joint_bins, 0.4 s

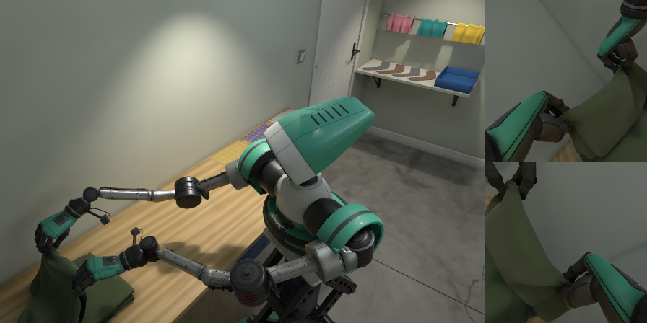R joints 61 26 -6 48 53 -51 -60, 753 -377 1041, 52 -10 -85, 74 55 39, 2, tips 21 36 124, 22 54 127, 6 51 125, -12 47 122, -27 49 109. L joints 80 -10 -90 52 -2 -56 89, 680 -178 1041, 65 -9 -76, -75 9 -65, 2, tips 14 -45 123, 24 -62 126, 3 -62 126, -12 -56 121, -27 -87 110. Torso joints 304. Base. Camera 627 620 1924, -44 -71 -56, -85 52 1

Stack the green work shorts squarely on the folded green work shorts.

114 132 135 142 137 125 126 0 128 128 128 128 128 128 128 128 128 128 128 128 128 128 128 124 126 127 133 125 119 130 1 128 128 128 128 128 128 128 128 128 128 128 128 128 128 128 128 128 128 128
